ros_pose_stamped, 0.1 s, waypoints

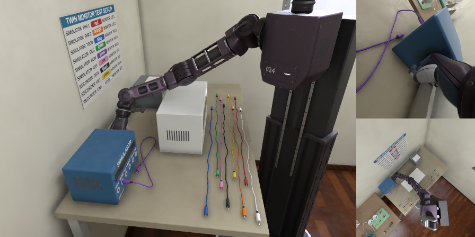R 520 -454 60, 7 -23 -97, 71 70 -12, 0, tips 29 54 85, 17 35 53, 5 34 54, -8 32 49, -19 32 46. Base. Camera 829 414 666, -51 -71 -49, -80 60 -4
pose: {position: {x: 0.5198, y: -0.4536, z: 0.0597}, orientation: {x: 0.376, y: 0.918, z: -0.096, w: 0.077}}
gripper: {position: 0.0000}
thumb: {thumb_x: 0.0293, thumb_y: 0.0544, thumb_z: 0.0854}
index: {index_x: 0.0170, index_y: 0.0353, index_z: 0.0534}
middle: {middle_x: 0.0046, middle_y: 0.0337, middle_z: 0.0539}
ring: {ring_x: -0.0085, ring_y: 0.0316, ring_z: 0.0495}
little: {little_x: -0.0187, little_y: 0.0315, little_z: 0.0459}
base: {forward: 0.0000, left: 0.0000, turn_left: 0.000}

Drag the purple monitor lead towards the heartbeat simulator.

pose: {position: {x: 0.5423, y: -0.4311, z: 0.0612}, orientation: {x: 0.374, y: 0.918, z: -0.112, w: 0.068}}
thumb: {thumb_x: 0.0300, thumb_y: 0.0552, thumb_z: 0.0860}
index: {index_x: 0.0169, index_y: 0.0344, index_z: 0.0534}
middle: {middle_x: 0.0047, middle_y: 0.0338, middle_z: 0.0540}
ring: {ring_x: -0.0085, ring_y: 0.0312, ring_z: 0.0490}
little: {little_x: -0.0186, little_y: 0.0316, little_z: 0.0458}
base: {forward: 0.0000, left: 0.0000, turn_left: 0.001}
